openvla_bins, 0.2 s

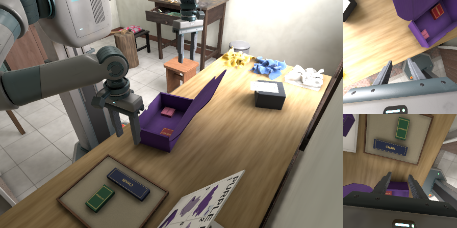R -140 72 713, 3 77 64, -87 -30 40, 61. L 69 -251 992, -1 83 56, -81 32 -49, 56. Base. Camera 617, -4 -77 -63

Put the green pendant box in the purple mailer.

108 155 105 129 132 131 122 128 128 128 128 128 128 111 128 128 128
